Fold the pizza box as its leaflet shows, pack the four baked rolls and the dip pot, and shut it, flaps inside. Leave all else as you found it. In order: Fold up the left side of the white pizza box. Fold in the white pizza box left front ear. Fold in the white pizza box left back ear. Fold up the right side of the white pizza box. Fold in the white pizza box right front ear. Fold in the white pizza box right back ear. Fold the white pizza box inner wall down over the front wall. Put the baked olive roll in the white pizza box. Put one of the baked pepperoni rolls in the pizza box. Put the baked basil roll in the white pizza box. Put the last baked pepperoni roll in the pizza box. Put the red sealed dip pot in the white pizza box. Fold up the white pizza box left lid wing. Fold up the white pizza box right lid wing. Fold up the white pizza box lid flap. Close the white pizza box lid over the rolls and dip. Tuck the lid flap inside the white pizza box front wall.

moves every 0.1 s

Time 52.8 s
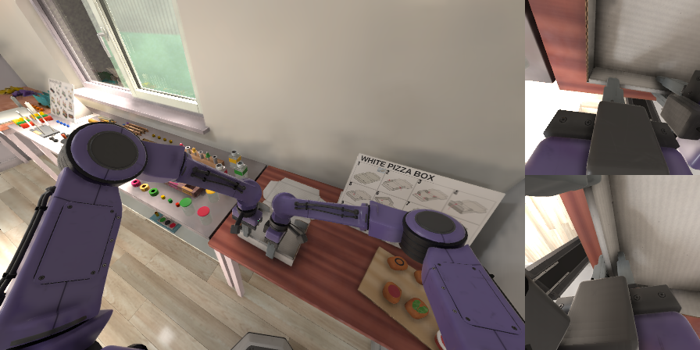C542 R509661322483594472548533581020e586584297 L486653337495600492586500449000e439541308

L499518502
hold
R497510494491500505516 L499518502
hold
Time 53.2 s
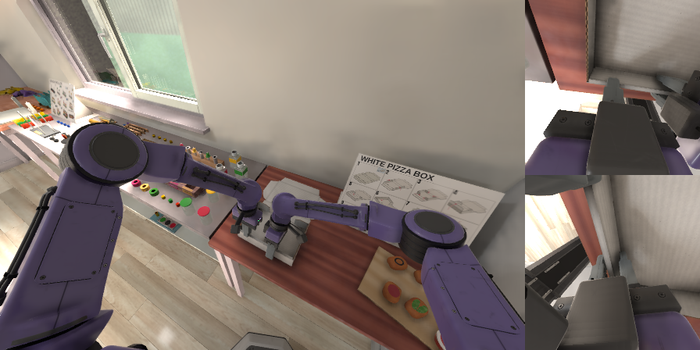C542 R508662321483594470547535581036e586584297 L486653337495600492586500449000e439541308

R497509496492500504500
hold
hold
R498502500
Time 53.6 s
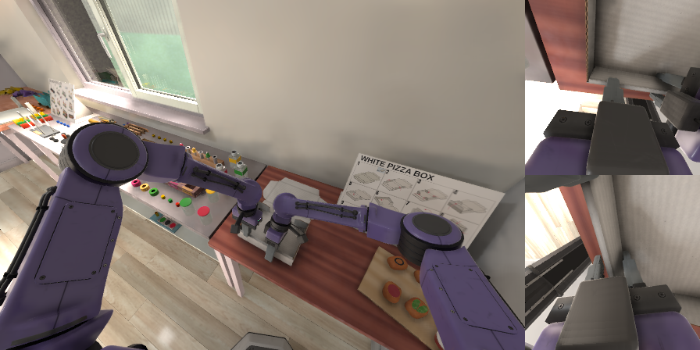C542 R508662320481592467547539579036e586586297 L486653337495600492586500449000e439541308

R499499501
R499498501
R499498501
hold
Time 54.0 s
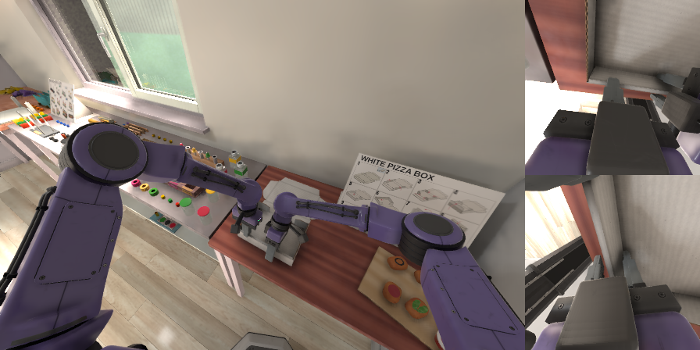C542 R508662320480592466547540579037e587586297 L486653337495599491586500449000e439541308

R498499501
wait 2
Re499494501
Re494482504
Re491470505
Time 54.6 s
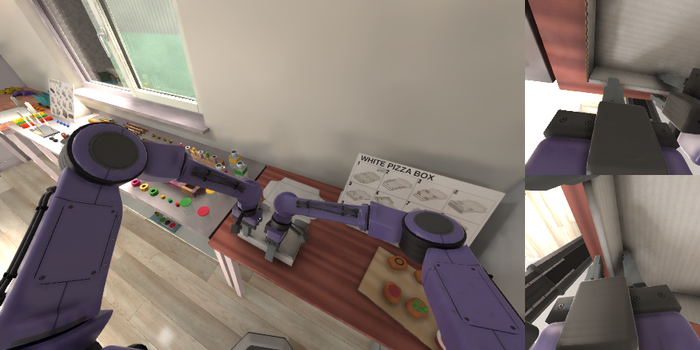C542 R508661320480592466547540579037e586583297 L486653337495599491586500449000e439541308

Re485463506 Le505506504
Re483463505
Re479463504
Re477467503
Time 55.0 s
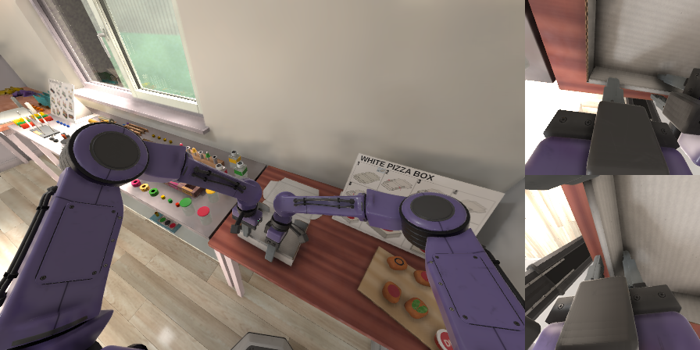C542 R508661320480592466547540579037e580571299 L486653337494599491586500449000e439541308

hold
hold
hold
R500490504 L501510502
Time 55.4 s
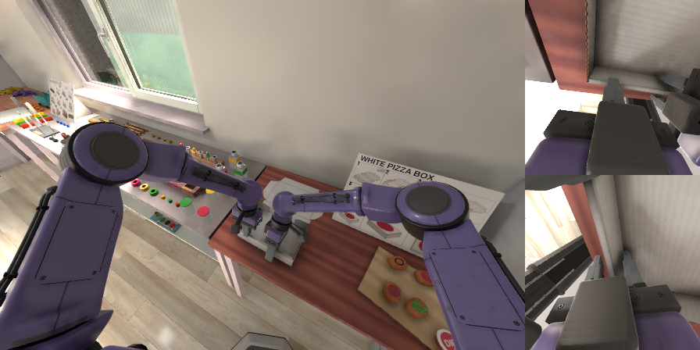C542 R508661320480592466547540579037e577566299 L486653337495599491586500449000e439541308

R502479508 L502501503e499500500
R504469512 L503491504500499500500e497495497
R508468513 L503481506e494491495
R511474512500503500500 L499475509
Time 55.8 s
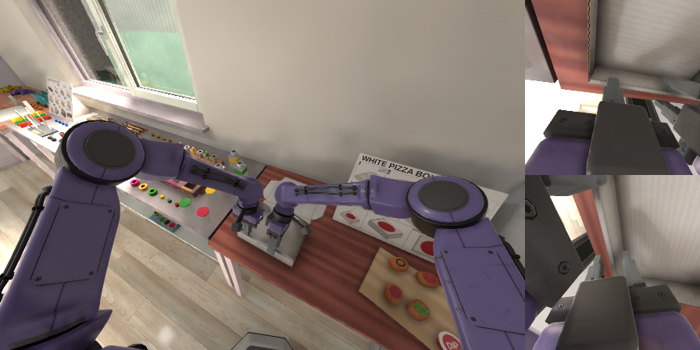C542 R510652322480591465547541579036e579560296 L487650336494599491587500450000e439539305

R517483509500507499500 L492476515502500499518
R527492505499516496500 L482480526502500498500
R538496502498525494503 L473483536503500498532
R550497498498535492500 L466484543504500498500
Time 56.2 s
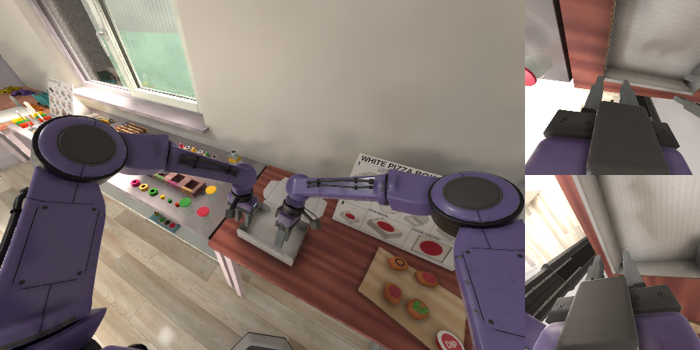C542 R517647325478592467557539572036e585555293 L483643343496600493587500450033e433537304

R559497494498542491500 L463485545505500498518
R566497490498546490500 L462487544504500498500e476510501
R570498488497548489507 L465490540504500498518e479513503
R570499488497547489500 L473494531
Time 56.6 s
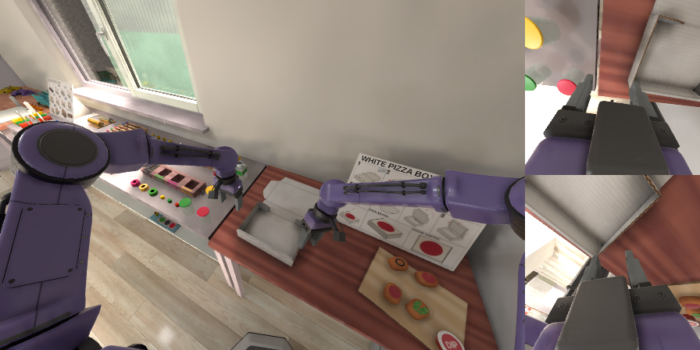C542 R541646322473594480592531524046e599544281 L468637361499600498587500450071e424540304

R569499489497545490500e526476462 L482497520502500499509
R565500490497541491500e520480466 L492499510
R562501492498538492500e515484471
R560502493498537492500e508485476
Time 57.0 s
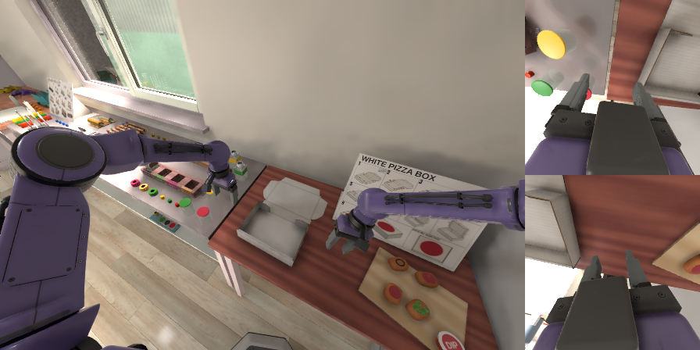C542 R565646318476597491594521472046e607536268 L464636366500600500586499450080e422542305

R561503494497537491500e504486479
R562505493497538491500e500486483
R563506494497539490504e497487488
R563506494498540490500
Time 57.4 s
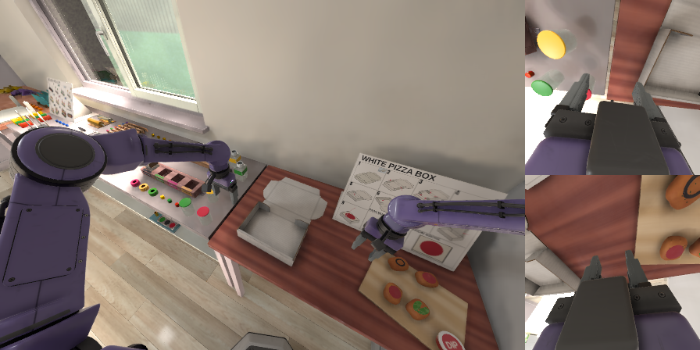C542 R587647315483598498571511431049e609531261 L464636366500600500587500450080e422542304

R562506494498539490500
R559506493498537490500
R554506494497534491506
R546506495498529492500
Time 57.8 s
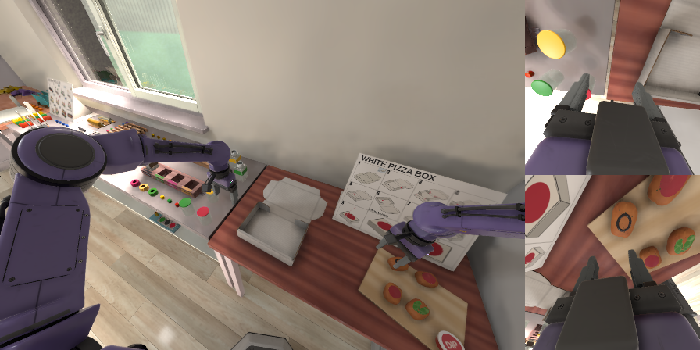C542 R609649313493600501532503405056e606529261 L464636366500600500587500450080e422542305

R538505496498525494500e496501507
R527504497499517495500e498502505
R517502497499511497500
R508501498500505498500
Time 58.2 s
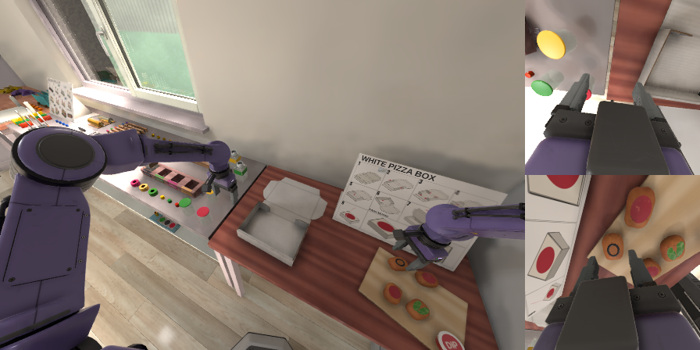C542 R619651312499600500509500400056e605529263 L464636366500600500587500450080e422542304

hold
L499500500
hold
hold
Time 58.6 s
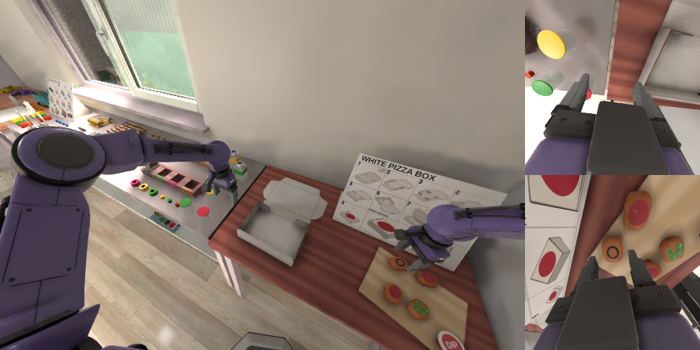C542 R621651311500600500506500400056e605529263 L464636366500600500587500450080e422542304

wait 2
R499500499 L500499499
R499500498 L500499498
R499500498 L500499498
hold
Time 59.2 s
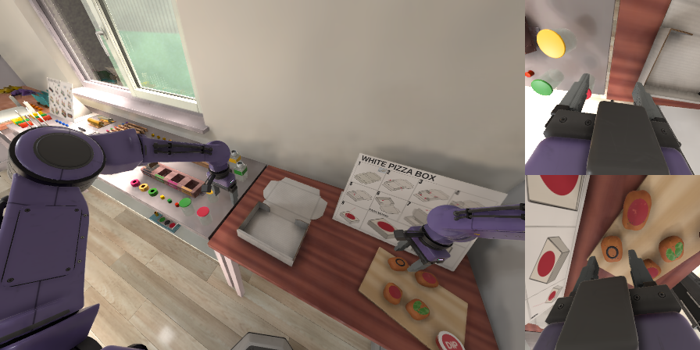C542 R620651311500600500506500400056e605529263 L464636366500600500587500450080e422542304

hold
hold
R500508499500501500500
R500516499500502500497
R500525499
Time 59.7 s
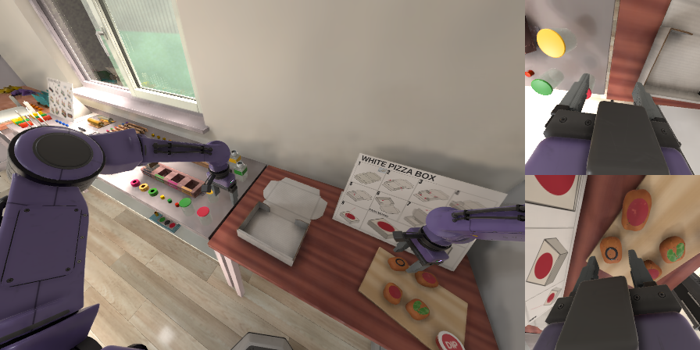C542 R620653311500600500505500400056e605530264 L464636366500600500587500450080e422542304

R501527500500501500500
R501524500500501500497
R500518499
R499509500500500500497
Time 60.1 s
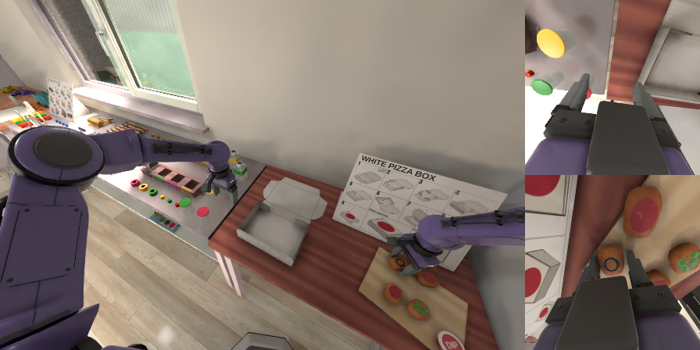C542 R620662311500600500504500400050e606536269 L464636365500600500587500450080e422541304

hold
R500500500500500500497
hold
R500500499500500500497
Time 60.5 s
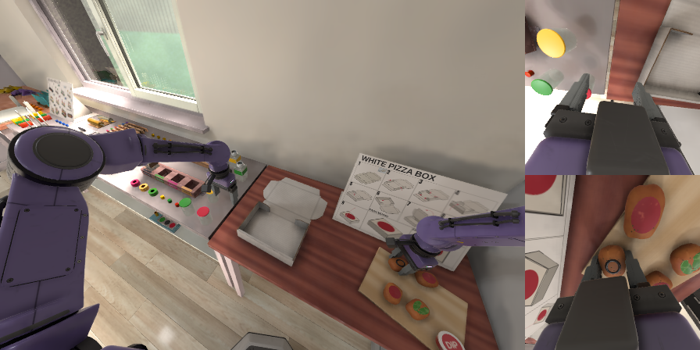C542 R620663311500600500504500400044e606536269 L464636365500600500587500450080e422542304

hold
R500500500
R500500500500500500497
hold
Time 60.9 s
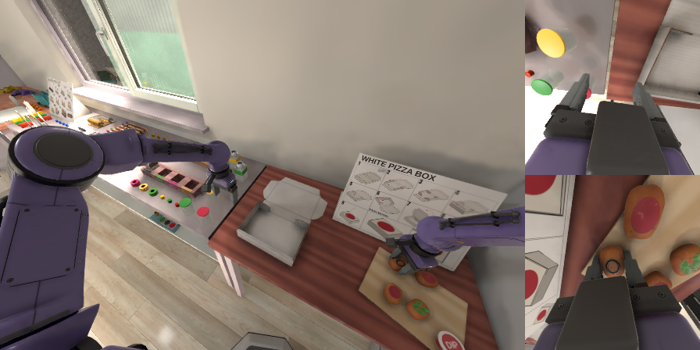C542 R620663311500600500504500400040e606536269 L464636365500600500587500450080e422542304

hold
hold
R500499500500500500497
R500496500500500500496
R500490500
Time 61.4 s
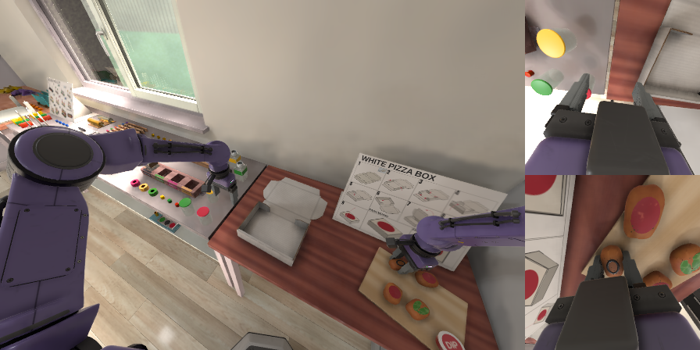C542 R620662311500600500504500400036e606536269 L464636365500600500587500450080e422542304

R500480500
R500472500
R500467500e496480482
R500468500e497482482
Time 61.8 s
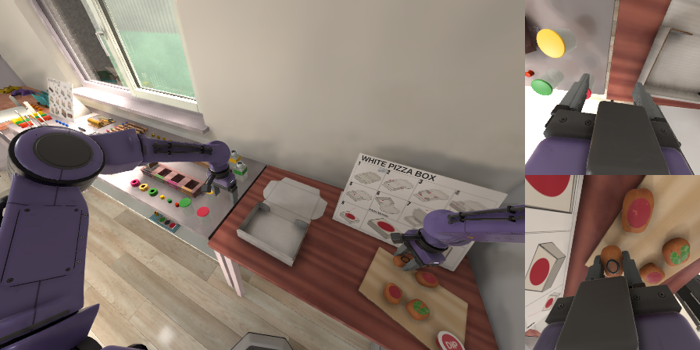C542 R620655311500600500504500400035e605530265 L464636365500600500587500450080e422541304

R500478500
hold
R500498500
hold
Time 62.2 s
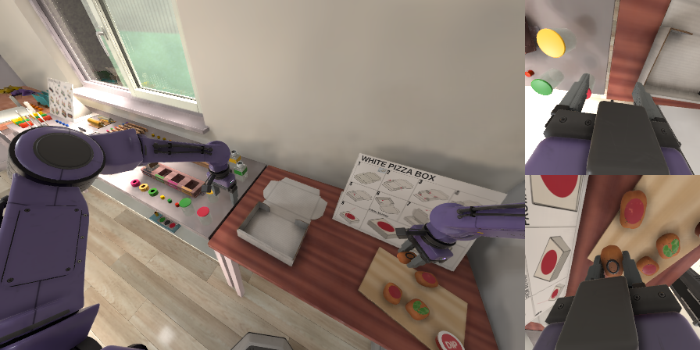C542 R620648311500600500504500400035e604528262 L464636366500600500587500450080e422542304

hold
R486499505500497500500
R472498511500493500500
R455497518500489500500
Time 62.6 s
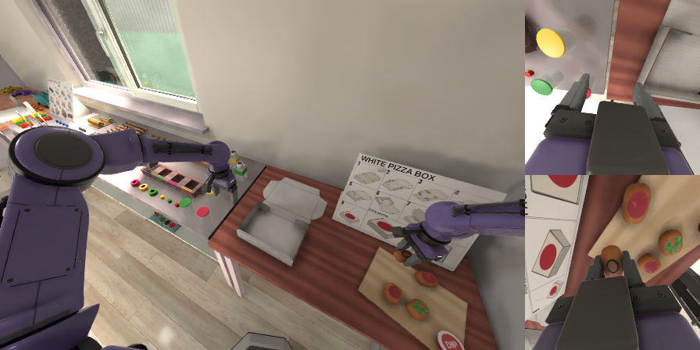C542 R616648313500600500507500400035e602527263 L463636366500600500587500450080e421542304

R444496523500486500500
R433496527500484500500e471497521
R426496530500482500500e468499522
R423496532500481500500e466502524
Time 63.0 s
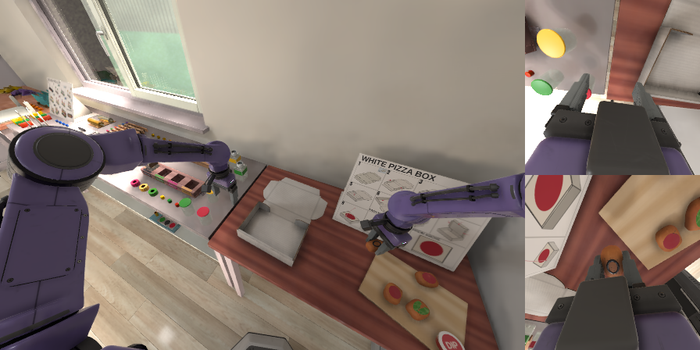C542 R594647322501600499526499403035e592526271 L464636365500600500587500450080e422542304

R421496533500481501500
R422497532500481501500
R424498531501482501500
R425499531501482501500
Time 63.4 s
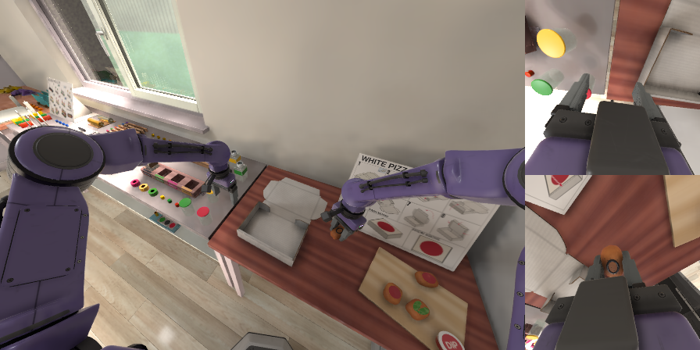C542 R566646333501600499548499412035e578528280 L464636365500600500587500450080e422541304

R424500532501482501500e465519522
R421501533500481501500e464525523
R418502535500480501500e461530523
R418502535501480501500e458534522
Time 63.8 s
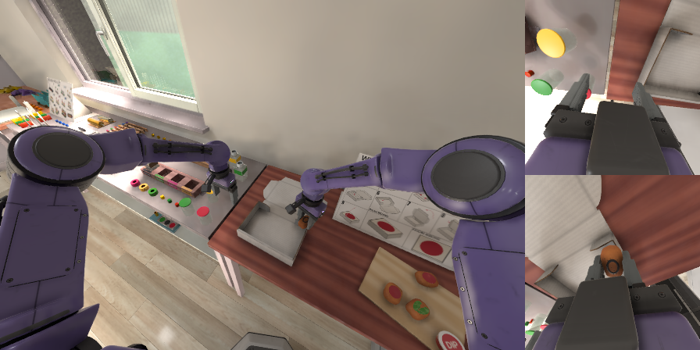C542 R541646344500600499565499424035e564536288 L464636366500600500587500450080e422541304

R420503534501481500500e457540520
R427504531501482500500
R436504527501484501500e466547514
R452505521501488501500e476542509
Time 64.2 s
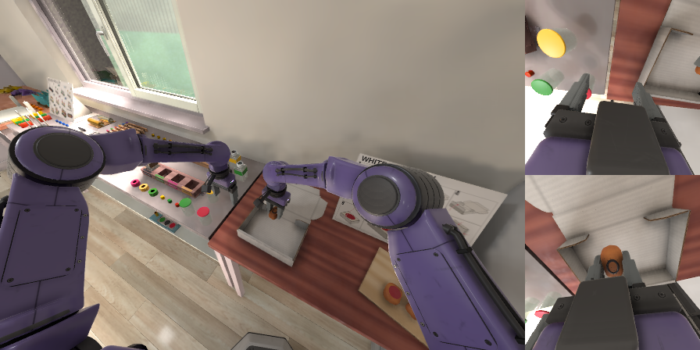C542 R510648356501600499583499444035e549552295 L464636365500600500587500450080e422542304

R469507515501492501500e486536507
R485514509e493528505
R495523504e498525505
R500531501
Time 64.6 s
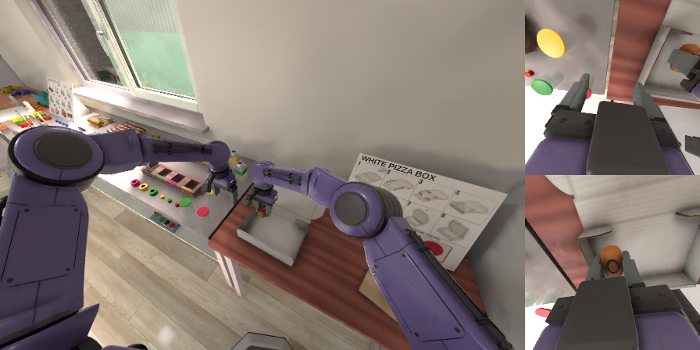C542 R502653360500600499586500450035e545564297 L464636365500600500587500450080e422541304

R501533500
R501528501
R500520500
R500510500
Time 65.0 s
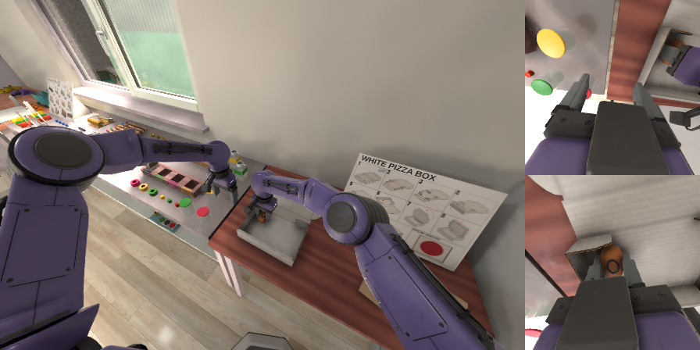C542 R502663360500600499586500450035e544571298 L464636365500600500587500450080e422541304

R500503500500500500518
hold
hold
hold
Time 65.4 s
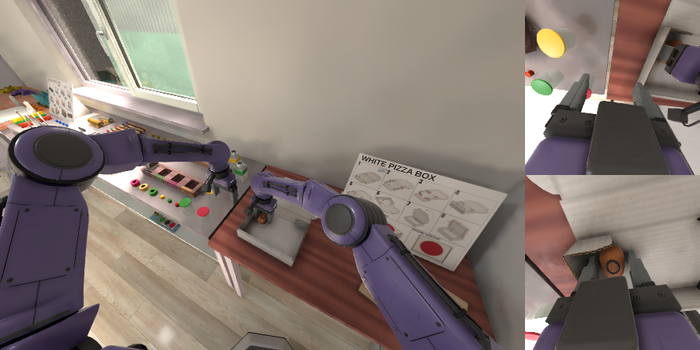C542 R502664360500600499586500450053e544572298 L464636365500600500587500450080e422541304

hold
R500494499
R500486500
R500473500
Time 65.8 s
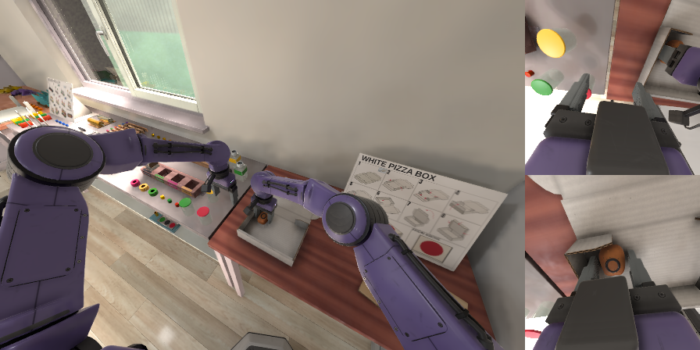C542 R502662360500600499586500450053e544570298 L464636365500600500587500450080e422541304

R501465500
R502466499
R506474497500502500500
R517484492500505500500
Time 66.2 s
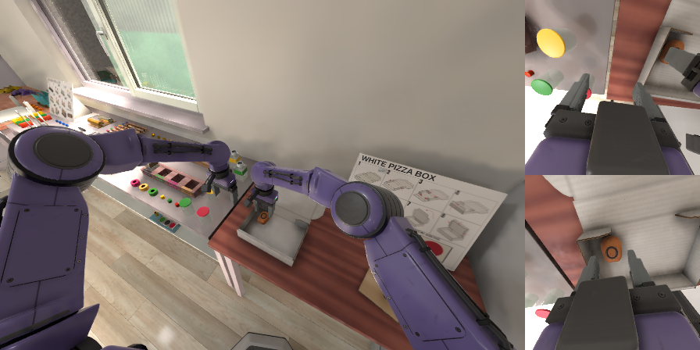C542 R502652360500600500586500450053e546561297 L464636366500600500587500450080e422542304

R531489486500508500500e528468497
R549493478500512500500e539461494
R561493472500516500500e544457489
R573494467499520500500e546456482
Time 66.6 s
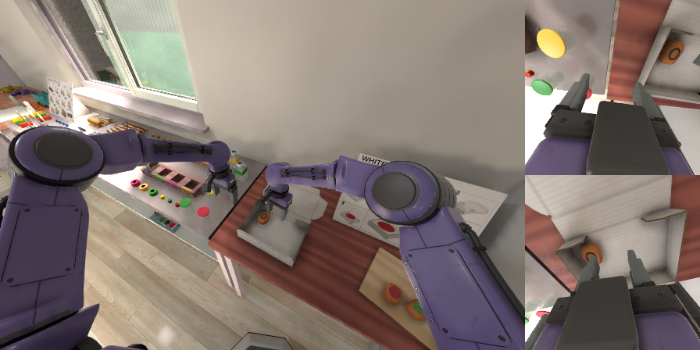C542 R518648353500600500578500438053e558548294 L464636365500600500587500450080e422542304

R579495463499522500500e547459478
R584497461499522500500e548464474
R585497461499522499500e547468471
R583498462499522499500e544475470
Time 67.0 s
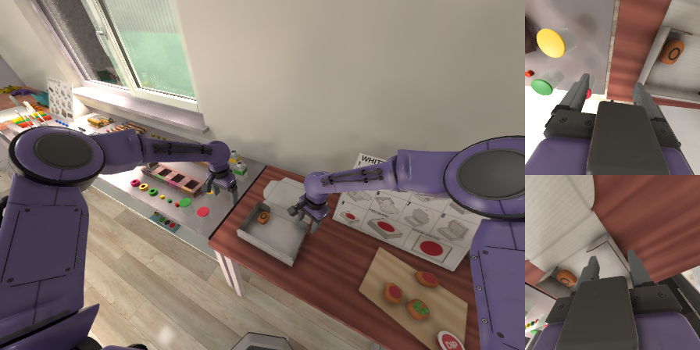C542 R547646340500600500559501419053e575534285 L464636365500600500587500450080e422542304

R579499464499521499500
R573500466499519500500
R569501469499518499503
R568502469499517499500e532492473
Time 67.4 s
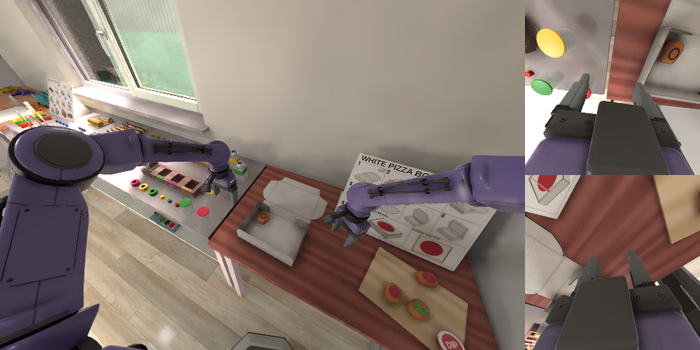C542 R570646329499600500540500408053e589527274 L464636365500600500587500450080e422542304

R570503469499518499500e532495472
R572504468500518499500e533498471
R573505468500519499500e530500471
R571505468500519499497e528502473
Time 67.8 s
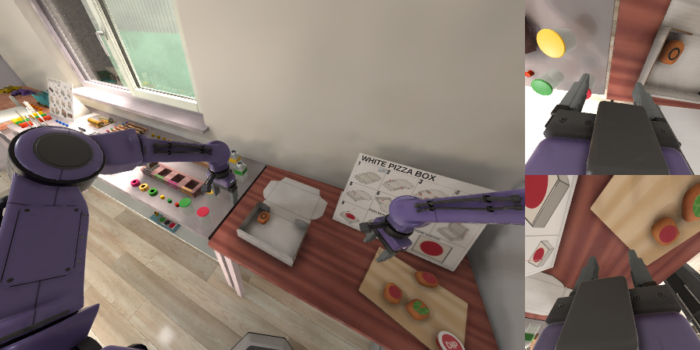C542 R595647317499600500518500402056e601526264 L464636365500600500587500450080e422542304

R569505470499518499500e526505474
R565505471499517499500e523506477
R561506473499516499500e521508479
R554505476500514499500e517508482 L500499500
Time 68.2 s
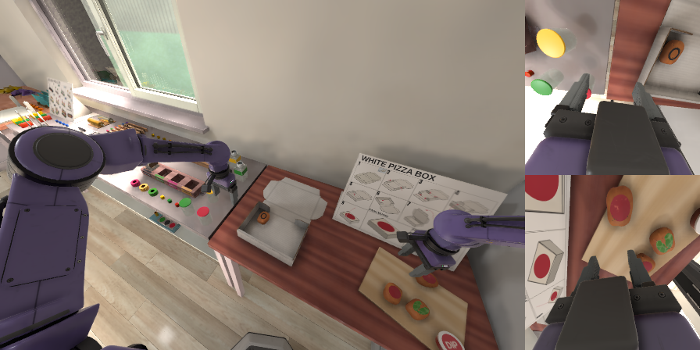C542 R619649306499600500496500400053e610528254 L464636365500600500587500450080e422541304

R546505480500512499500e514508486
R535504485499509499503e510507491
R524502490499506499500e507505494
R513501495499503499497
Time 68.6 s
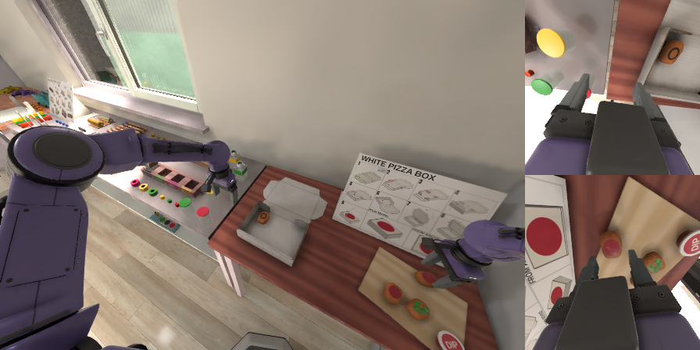C542 R634650299499600500482500402056e615531250 L464636366500600500587500450080e422541304

hold
R501500499
hold
hold
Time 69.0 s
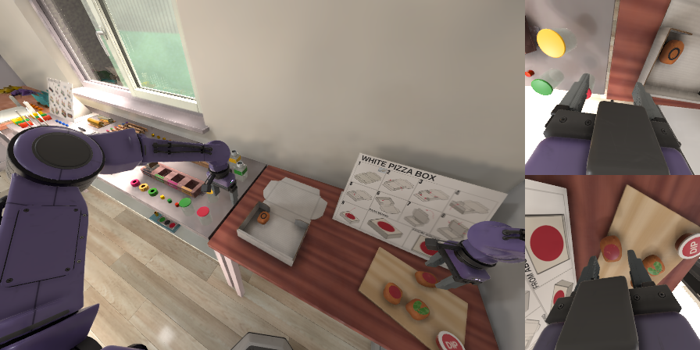C542 R637651298500600499480499402053e615531250 L464636365500600500587500450080e422541304

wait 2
R500508500501501500500
R500517501501502500497
R501525500
R501527500
